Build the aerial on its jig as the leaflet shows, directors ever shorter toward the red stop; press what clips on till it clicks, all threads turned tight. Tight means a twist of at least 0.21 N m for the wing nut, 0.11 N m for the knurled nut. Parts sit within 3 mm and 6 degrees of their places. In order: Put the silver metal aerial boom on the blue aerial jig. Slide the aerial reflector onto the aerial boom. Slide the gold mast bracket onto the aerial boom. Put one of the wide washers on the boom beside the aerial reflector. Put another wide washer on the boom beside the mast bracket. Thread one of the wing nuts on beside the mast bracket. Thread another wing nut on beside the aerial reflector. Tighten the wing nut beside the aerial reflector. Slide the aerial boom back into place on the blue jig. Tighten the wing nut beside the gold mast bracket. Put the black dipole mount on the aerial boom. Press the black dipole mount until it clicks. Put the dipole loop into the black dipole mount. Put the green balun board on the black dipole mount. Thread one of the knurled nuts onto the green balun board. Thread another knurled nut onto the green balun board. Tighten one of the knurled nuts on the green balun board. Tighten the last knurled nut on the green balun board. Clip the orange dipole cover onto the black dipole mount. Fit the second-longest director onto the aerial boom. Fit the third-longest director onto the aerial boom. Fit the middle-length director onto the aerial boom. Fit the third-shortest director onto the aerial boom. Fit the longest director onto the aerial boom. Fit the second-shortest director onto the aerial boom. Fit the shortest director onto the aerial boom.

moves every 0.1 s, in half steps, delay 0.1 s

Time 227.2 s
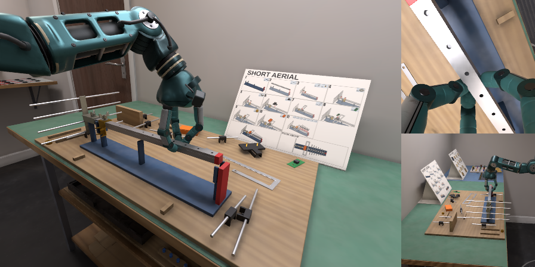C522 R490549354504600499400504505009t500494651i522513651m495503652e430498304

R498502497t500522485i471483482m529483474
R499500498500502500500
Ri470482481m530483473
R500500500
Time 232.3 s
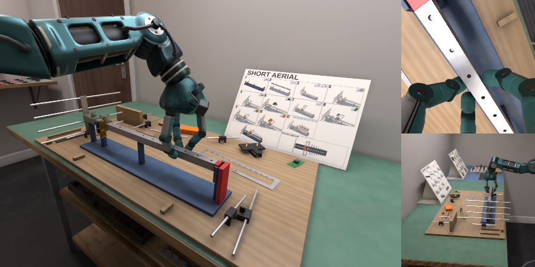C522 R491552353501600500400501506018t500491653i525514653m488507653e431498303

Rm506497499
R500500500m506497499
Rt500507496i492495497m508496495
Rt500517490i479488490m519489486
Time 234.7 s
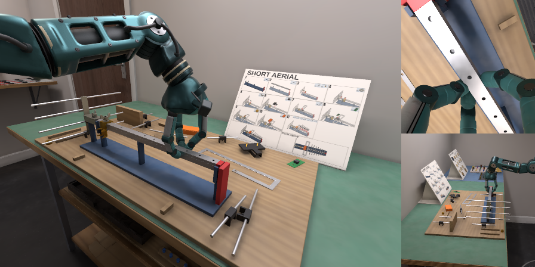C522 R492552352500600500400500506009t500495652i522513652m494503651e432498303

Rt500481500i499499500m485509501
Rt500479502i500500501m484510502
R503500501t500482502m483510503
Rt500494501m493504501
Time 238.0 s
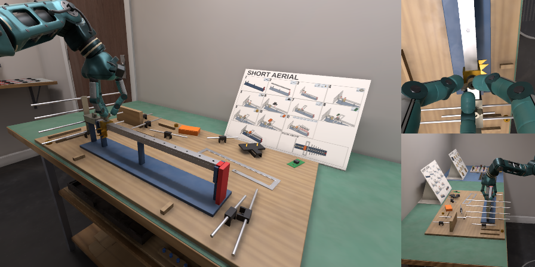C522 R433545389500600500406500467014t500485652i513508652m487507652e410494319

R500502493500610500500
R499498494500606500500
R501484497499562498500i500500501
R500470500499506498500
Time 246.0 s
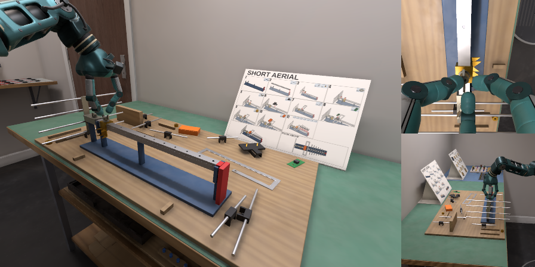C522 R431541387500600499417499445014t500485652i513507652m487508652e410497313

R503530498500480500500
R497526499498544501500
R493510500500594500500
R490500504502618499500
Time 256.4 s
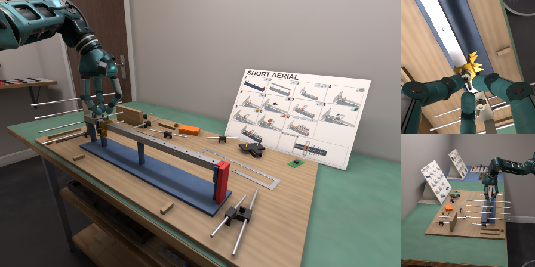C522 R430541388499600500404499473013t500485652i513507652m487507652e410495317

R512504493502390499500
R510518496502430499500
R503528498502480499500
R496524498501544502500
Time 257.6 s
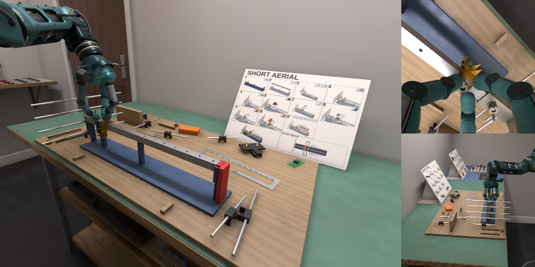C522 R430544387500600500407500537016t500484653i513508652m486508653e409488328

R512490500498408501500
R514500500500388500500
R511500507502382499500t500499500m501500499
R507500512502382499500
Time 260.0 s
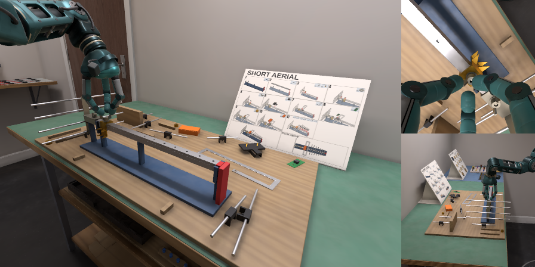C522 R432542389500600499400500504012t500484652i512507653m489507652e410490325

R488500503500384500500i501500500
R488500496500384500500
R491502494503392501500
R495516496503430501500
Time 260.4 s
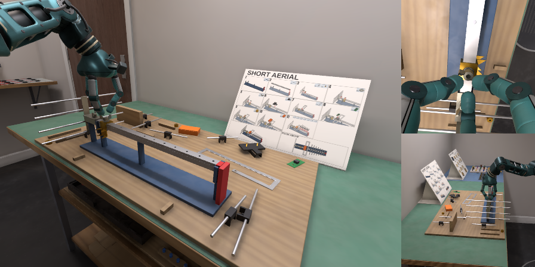C522 R430542389500600499429499430014t500484652i513507653m487507652e410497313

R500530500503480501500
R501526502500544500500
R501512506500594500500
R503502508500620500500t500501500
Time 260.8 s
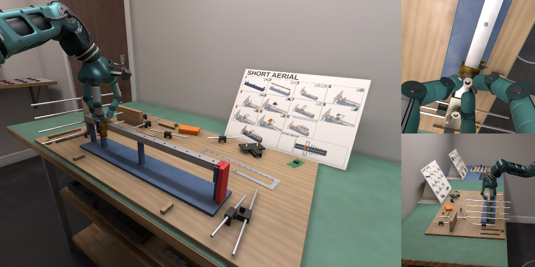C522 R430546389500600500416500446015t500484652i514508653m487507652e410496315

R506500506500624500500
R508500505500624500500i499499499
R507498503499614498500t500501500
R504482500497566499500
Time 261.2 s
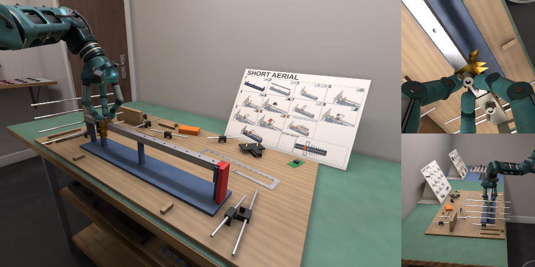C522 R431546390500600501404500529015t500484652i515508653m487507652e410486329

R500470500498508501500i498499498
R496476493500448500500t500501500i497498498
R494490487500406500500i498499499
R498498482500386500500i500500501
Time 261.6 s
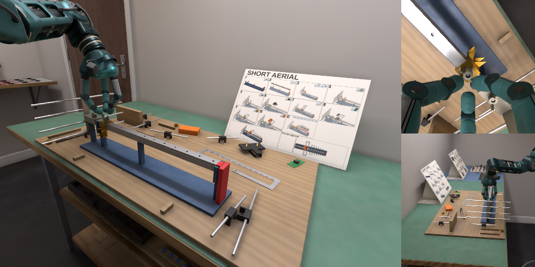C522 R430542389500600499400500505013t500485653i512507651m487507652e409490325

R505498485500382500500
R509500487502384499500
R510504494503392501500t500499500
R508518497502430499500
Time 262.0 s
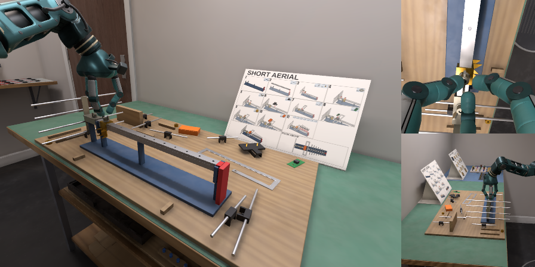C522 R431542387500600499422500437013t500485653i513508652m487507652e410497314

R504528500502480499500
R496524498500544500500
R493510500498594501500
R492502503500618500500t500501500
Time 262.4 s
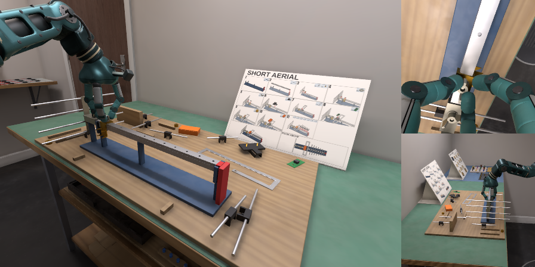C522 R431546386499600500416499446015t500483653i513508652m487507652e410498312

R493502504500624500500m499500500
R493502504499626498500t500502499
R494498506499616498500
R498484504499568498500t500503499
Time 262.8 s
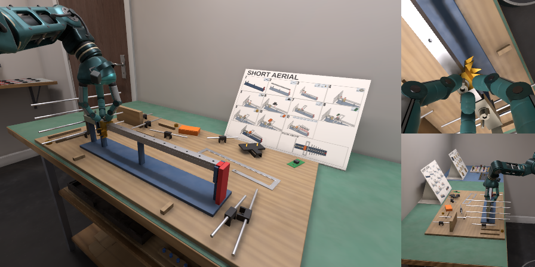C522 R430546387500600501404499528015t500483653i513508652m487508652e409489326

R503470501497512499500
R507474500498450501500t500503499m500500501
R512488500498408501500
R513498501500388500500t500499500
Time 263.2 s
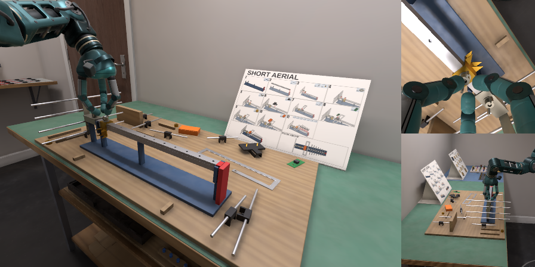C522 R431542388499600500400499504014t500486652i513508653m486508653e410491323

R513500509502384499500m500500499
R507502512502382499500
R502504511502390499500
R500516507502430499500
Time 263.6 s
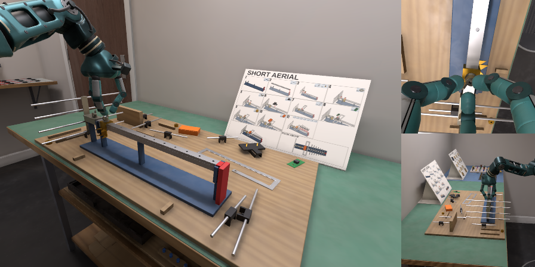C522 R432542390500600499429500430014t500485652i513507652m487508652e412497314

R501528502503480501500
R502526496501544502500
R503512493498594501500
R501502494500618500500
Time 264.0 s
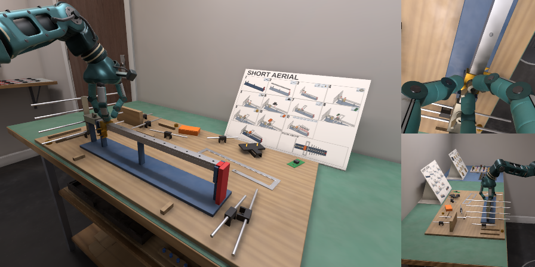C522 R433546389499600500416499446015t500485652i513508653m485508652e411496315

R501500494500624500500m502499500
R499500494499626498500
R497500495499616498500
R498500497499574498500m502499500
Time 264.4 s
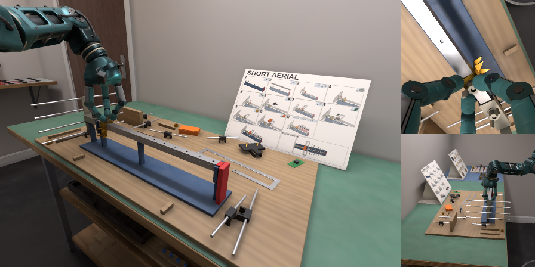C522 R433546388500600501404500529015t500485652i514508653m486508653e411488327

R500500500497530499500m502499500
R500500500
Rm503498499
R500498500
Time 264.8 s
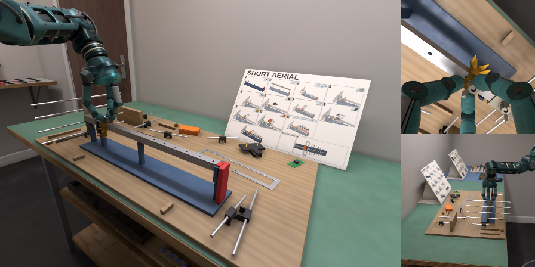C522 R433546388501600500409501541016t500485652i514508653m486508653e411486329

R498484501501492502500
R499470503501480502500i499499499m503498498
R495476508500444500500
R491492508500406500500m500500499
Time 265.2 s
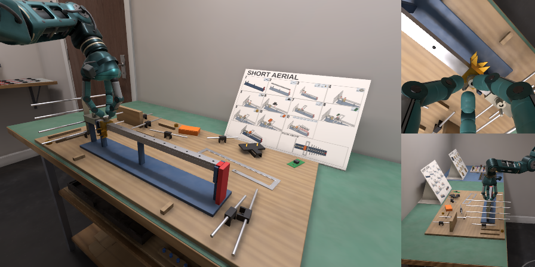C522 R433542388500600500405499532013t500485652i513508652m488507652e411487328

R487500506500386500500m499501500
R488500503500384500500m498501501
R489500497500384500500
R492502495502390499500
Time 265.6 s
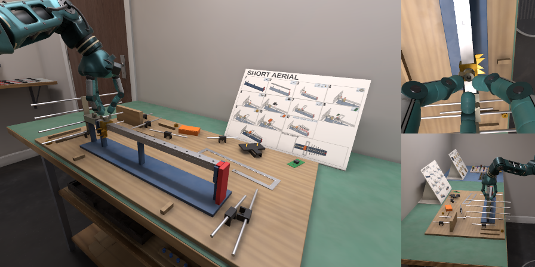C522 R430542389500600499417499445014t500485652i513507652m487507652e410496316

R495516496503430501500
R499530498503482501500
R501526502500544500500
R501510506500594500500
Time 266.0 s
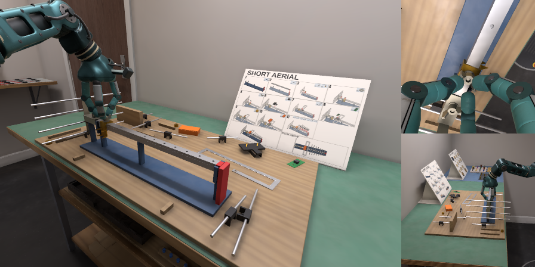C522 R430546389500600500434500425014t500485652i513507652m487508652e411498311

R503502508500618500500
R504502507500624500500
R506500506500624500500i499499500
R507498503499614498500
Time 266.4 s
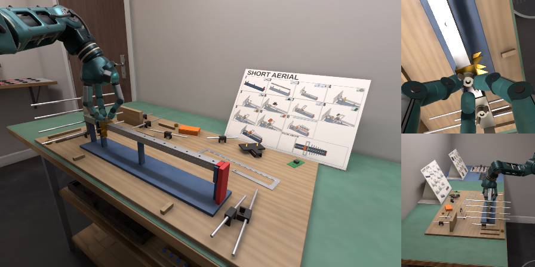C522 R430546390499600500400499499015t500484652i514508652m487508652e409492322

R504484500497566499500
R502470499498510501500t500501500
R496474493501448502500
R494490487500406500500
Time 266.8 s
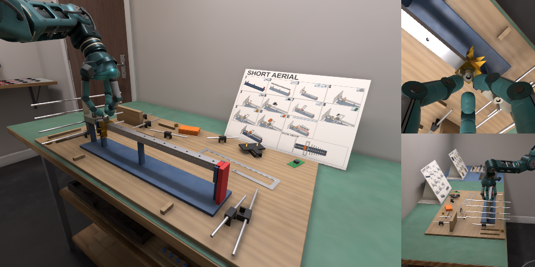C522 R431542390499600500403499524014t500485652i513508653m487508652e410487328

R498500482500386500500
R505500485500382500500
R510500489502382499500
R510502494502392499500
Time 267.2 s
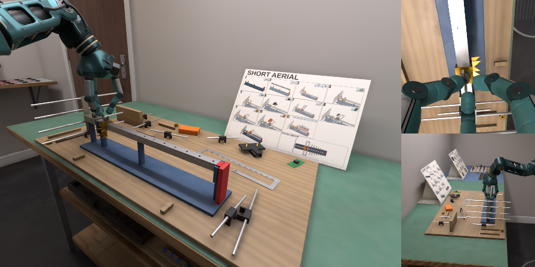C522 R431542387500600499417499445014t500485652i513508653m487508652e410497314

R507516496502430499500
R502528499502480499500
R496526498500544500500
R493510500501594502500
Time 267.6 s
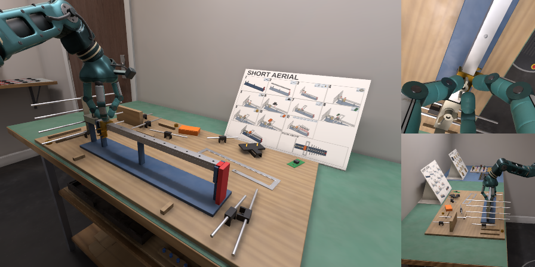C522 R432545387500600500434500425014t500485652i513508653m487508652e411499309

R492502503500620500500
R493502504500624500500
R493502504499624498500
R494498506497616499500
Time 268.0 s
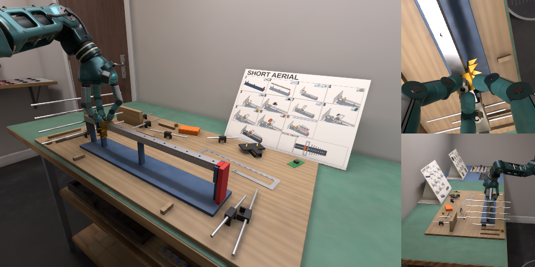C522 R430546387499600501400499498015t500484653i513508653m487508652e409494319

R498484504497568499500
R501470502497510499500t500502499
R507474500500450500500
R512488500500408500500
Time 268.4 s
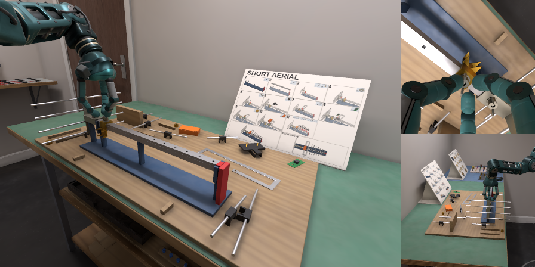C522 R430542388500600500405500531014t500485652i513508653m486508653e409488328

R514500500500388500500
R511500507500382500500
R507502512500382500500
R503504512502390499500t500499500
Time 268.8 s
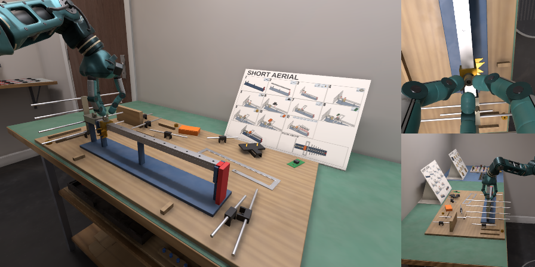C522 R432542389500600499417499444014t500485652i513508653m486508653e411496315

R500516507502430499500
R501528502503480501500
R502524496501544502500
R503512493500594500500
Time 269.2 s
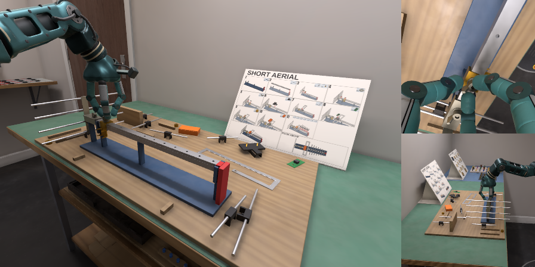C522 R433546390500600500434500425015t500484652i513508653m486508653e412498312

R501502494500620500500
R501502494500624500500
R499502494500624500500
R499500494497616499500m502499499
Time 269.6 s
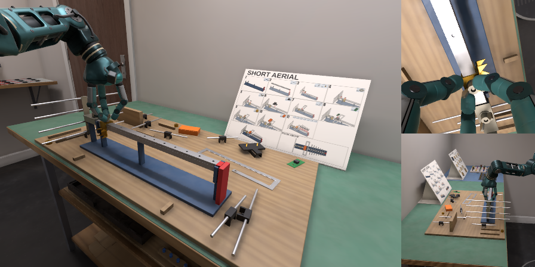C522 R433546388499600501400499498016t500484652i513508652m486508653e410493321

R498500497497576499500
hold
Rm503499499
hold
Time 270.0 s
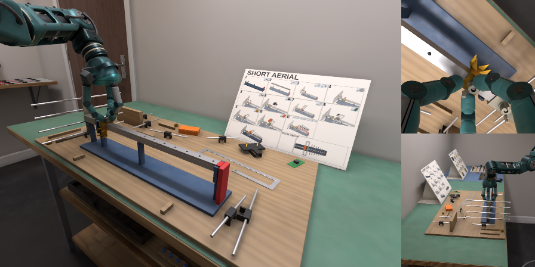C522 R433546388500600500409500541016t500484652i514508653m486508653e411486329

R500496500
R498484501500494500500
R499472503500480500500m503498499
R494476506500442500500
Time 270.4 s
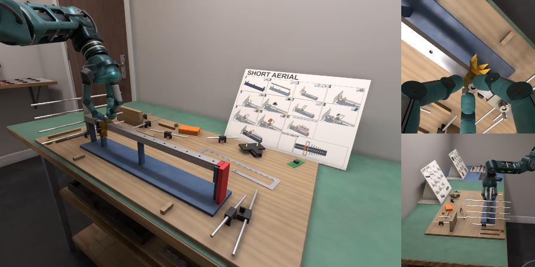C522 R433544388500600500408500538015t500484652i514508653m486508653e411486329

R491490508500406500500m501500500
R487500506500388500500m499501500
R488500503500384500500
R489500497500382500500
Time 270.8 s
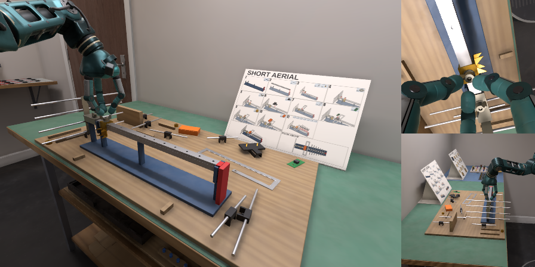C522 R431542389500600499404499473014t500484652i513508653m488507652e410492321

R492504495502390499500
R495518496503430501500
R499530498501482502500
R501524502501546502500
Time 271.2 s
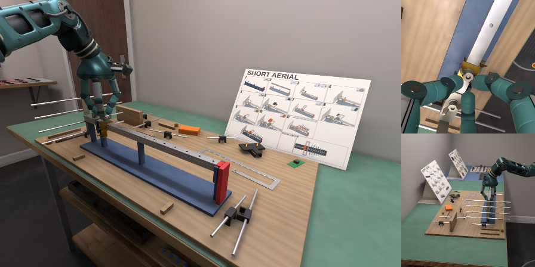C522 R429545389500600500436500423014t500484652i513508653m487507652e411498311

R501510506500594500500
R503502508500618500500t500501500
R506502506499622498500
R508502505499624498500
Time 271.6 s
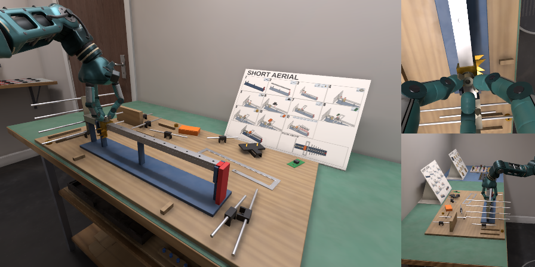C522 R430546390499600500401499487015t500484652i514508653m487508652e409492322

R507498503499614498500
R504482500500568500500t500501500
R502470499500510500500
R496476493498448501500i498499499
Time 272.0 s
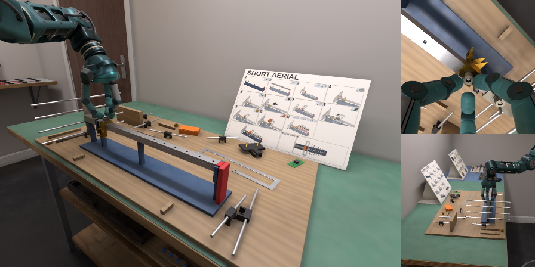C522 R431544390500600500407500538015t500484653i514508653m487508652e410485331

R493490488498406501500
R497498483500386500500
R505500485503382501500i501500500
R510500489502382499500
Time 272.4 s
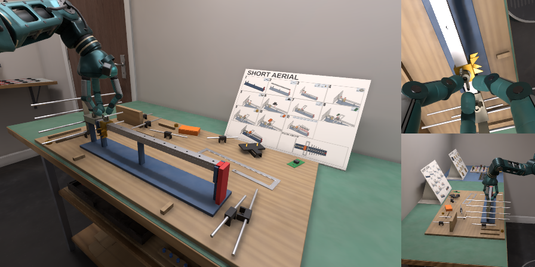C522 R430542388499600499407499463014t500485652i513507652m487508652e410495317

R512502493502390499500
R507516496502430499500
R503530498500482500500
R497524499498544501500
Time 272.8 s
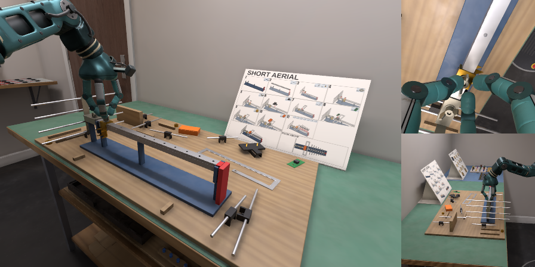C522 R432544387500600500437500422014t500485652i514508652m487508652e411499309

R493510500500594500500
R491504501500620500500
R492502503500624500500
R493500504499626498500
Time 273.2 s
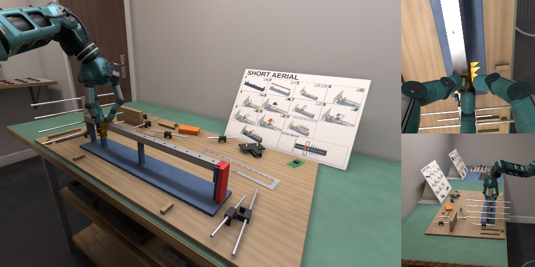C522 R430546387499600500401499486015t500483653i514508652m487508652e409494319

R494498506499616498500m500500501
R498484504497568499500
R501470502497510499500
R507474500498450501500t500503499
